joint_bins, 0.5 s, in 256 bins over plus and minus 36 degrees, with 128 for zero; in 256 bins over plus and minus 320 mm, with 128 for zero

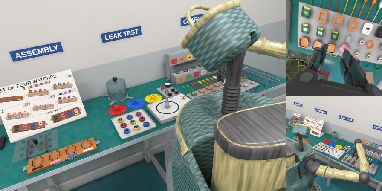R joints 106 65 92 115 103 102 -143, 635 -330 907, 1 0 -100, 25 -97 0, 46. Torso joints 414. Base. Camera -394 293 1459, 87 -10 -49, -17 -98 -11

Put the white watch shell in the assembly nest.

125 133 128 103 120 132 117 119 128 128 128 128
